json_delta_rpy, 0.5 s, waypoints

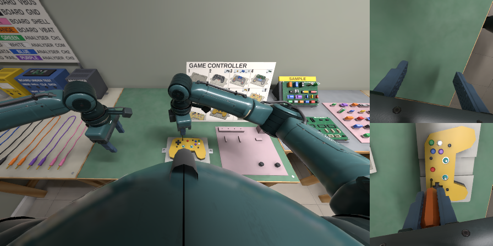R 402 8 116, 0 -1 -100, -99 -17 0, 19. L 349 256 128, 0 0 -100, -100 2 0, 74. Base. Head 0 52. Camera 105 0 536, 62 0 -78, -1 -100 0

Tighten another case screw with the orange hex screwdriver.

{"right": {"position": {"x": -0.2, "y": 0.1, "z": 4.2}, "rotation": {"roll": 0.0, "pitch": 0.0, "yaw": 7.1}, "grip": 0.00}, "left": {"position": {"x": 0.1, "y": -0.2, "z": 0.1}}, "base": {"forward": 0.1, "left": 0.0, "turn_left": 0.0}}
